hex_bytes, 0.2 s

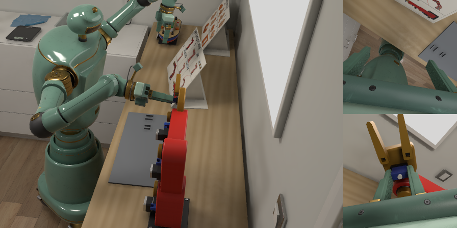R 41 740 1103, 98 13 -13, 0 -70 -72, 29. L 3 786 1728, -14 99 1, 28 5 -96, 110. Base. Camera 1128, 4 59 81, 100 -6 0

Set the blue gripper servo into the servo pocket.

7E37EE80C77E8CC802FFF800800800800800800000800800800
